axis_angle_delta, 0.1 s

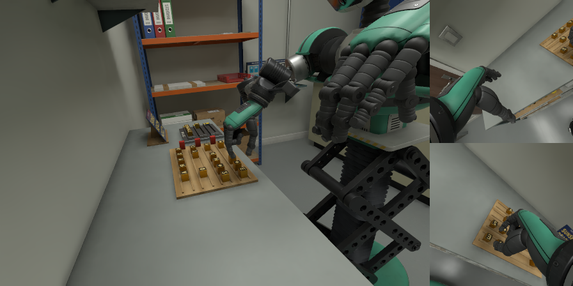R 473 71 77, 0 0 -100, 100 5 0, 16, tips 15 25 124, 15 69 126, 6 44 74, -10 40 66, -22 39 60. L 402 360 234, 0 0 -100, -100 0 0, 96, tips 15 12 123, 21 -106 124, 4 -106 125, -12 -107 122, -28 -104 102. Camera 623 563 317, -15 -91 -37, -98 19 -8

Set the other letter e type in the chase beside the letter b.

right position: -0.1 0.9 -1.2; rotation: 0.84 -0.53 0.15 0.3; gripper: 1.6; thumb: 0.0 0.0 0.0; index: 0.0 -0.1 0.0; middle: 0.0 0.0 0.0; ring: 0.0 0.0 0.0; little: 0.1 0.0 -0.1
left position: 0.0 0.0 0.0
